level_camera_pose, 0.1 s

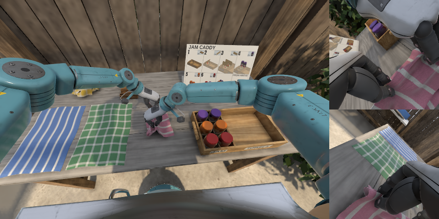R -54 511 291, -2 100 0, -100 -2 -8, 0, tips 13 36 124, 22 49 125, 4 49 126. L -62 510 397, 2 100 0, -100 2 -9, 0, tips 17 -37 125, 22 -51 126, 6 -47 124. Base. Camera 1396, 0 80 60, 100 0 0
R487628323498600500400498492000t500500500i500500500m500500500 L484628349502600500400502491000t500500500i500500500m500500500 B500500500

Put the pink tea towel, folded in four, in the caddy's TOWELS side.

R487624322t506535483i497478488m501487492 L485623348502600500400502491000t503464482i497523488m499508494
